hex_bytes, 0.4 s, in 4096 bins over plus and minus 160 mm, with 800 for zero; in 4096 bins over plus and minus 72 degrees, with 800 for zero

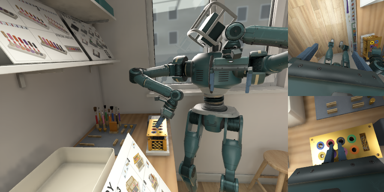R 55 381 805, -54 84 6, 12 0 99, 13. L 328 138 582, 0 100 0, -84 0 54, 110. Base. Camera 517, -2 24 97, 100 6 0

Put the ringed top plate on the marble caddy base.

7A67FD892800800800FED800800800800800800000800800800
